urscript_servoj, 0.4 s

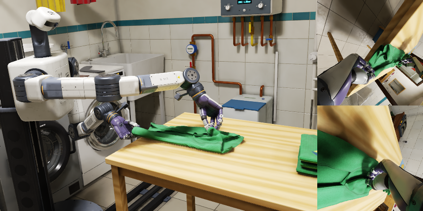R joints 90 14 -93 42 60 -72 -16, 773 -238 844, 2 -72 -70, 79 43 -43, 0, tips 15 40 125, 21 53 126, 3 51 125, -12 47 122, -27 49 109. L joints 3 -4 -44 119 -7 -55 173, 474 -135 825, 66 -70 27, -34 5 94, 0, tips 16 -41 125, 21 -54 126, 4 -46 125, -13 -47 122, -27 -49 109. Torso joints 542. Base. Camera 704 -1453 1314, -10 95 -28, 99 8 -7
servoj([1.5731, 0.2410, -1.6210, 0.7395, 1.0441, -1.2576, -0.2717]) # right
rq_move(255) # right
set_thumb([0.015, 0.040, 0.125]) # right
set_index([0.021, 0.053, 0.126]) # right
set_middle([0.003, 0.051, 0.125]) # right
set_ring([-0.012, 0.047, 0.122]) # right
set_little([-0.027, 0.049, 0.109]) # right
servoj([0.0477, -0.0702, -0.7757, 2.0790, -0.1270, -0.9518, 3.0157]) # left
rq_move(255) # left
set_thumb([0.016, -0.041, 0.125]) # left
set_index([0.021, -0.054, 0.126]) # left
set_middle([0.004, -0.046, 0.125]) # left
set_ring([-0.013, -0.047, 0.122]) # left
set_little([-0.027, -0.049, 0.109]) # left
set_torso([0.542])
set_base([0.000, 0.000, 0.0000])

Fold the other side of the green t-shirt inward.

servoj([1.5670, 0.3007, -1.5713, 0.8041, 1.0807, -1.2092, -0.2876]) # right
rq_move(183) # right
set_thumb([0.015, 0.024, 0.124]) # right
set_index([0.021, 0.070, 0.125]) # right
set_middle([0.004, 0.068, 0.125]) # right
set_ring([-0.012, 0.065, 0.122]) # right
set_little([-0.028, 0.068, 0.110]) # right
set_thumb([0.020, -0.078, 0.104]) # left
set_index([0.019, -0.031, 0.115]) # left
set_middle([0.005, -0.037, 0.119]) # left
set_little([-0.027, -0.048, 0.109]) # left
set_base([0.000, 0.000, -0.0002])
